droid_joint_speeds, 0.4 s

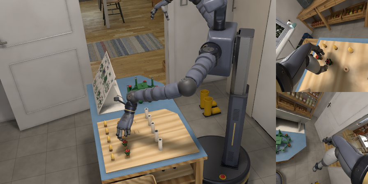R joints 125 45 -82 107 -89 97 -118, 481 -167 481, 0 0 -100, 100 0 0, 96, tips 15 -12 123, 21 106 124, 4 106 125, -13 107 122, -28 104 102. L joints 88 85 -108 87 52 -70 97, 440 664 98, 0 0 -100, -15 -99 0, 40, tips 15 -19 124, 24 -74 125, 6 -74 125, -10 -41 66, -22 -39 60. Torso joints 744. Base. Camera -154 1746 1161, 35 -77 -54, -93 -36 -8

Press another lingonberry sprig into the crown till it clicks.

[-0.01, 0.01, 0.00, 0.03, -0.01, -0.01, 0.01, 0.00, 0.000, 0.000, 0.000, 0.000, 0.000, 0.000, 0.000, 0.000, 0.000, 0.000, 0.000, 0.000, 0.000, 0.000, 0.000, -0.16, -0.14, -0.17, -0.14, -0.05, 0.25, 0.22, 0.61, 0.000, -0.005, 0.000, 0.000, 0.008, 0.000, 0.000, 0.005, 0.000, 0.000, 0.000, 0.000, 0.000, 0.000, 0.000, 0.009, 0.000, 0.000, 0.000]
